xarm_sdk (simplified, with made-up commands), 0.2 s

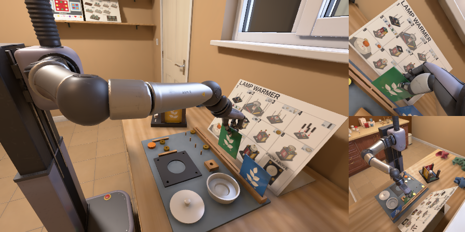R 595 -348 153, 15 0 -99, 99 -1 15, 0, tips 12 35 104, 21 43 106, 5 44 105, -8 34 50. Base. Camera 232 -715 458, 33 82 -47, 93 -36 2
arm.set_servo_cartesian([594.5, -348.3, 152.7, 171.4, -0.3, 89.7])
arm.set_gripper_position(0)
arm.move_thumb(12.2, 34.6, 104.0)
arm.move_index(21.0, 43.0, 105.5)
arm.move_middle(4.9, 44.5, 104.8)
arm.move_ring(-8.3, 33.9, 49.8)
base.move(0.0, 0.0, 0.0)

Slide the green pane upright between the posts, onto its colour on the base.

arm.set_servo_cartesian([590.2, -273.3, 191.9, 171.6, 0.1, 85.7])
arm.move_thumb(17.7, 67.4, 83.7)
arm.move_index(14.3, 25.1, 95.8)
arm.move_middle(3.9, 28.5, 94.8)
arm.move_ring(-8.3, 33.9, 48.7)
base.move(-0.1, 0.1, 0.0)
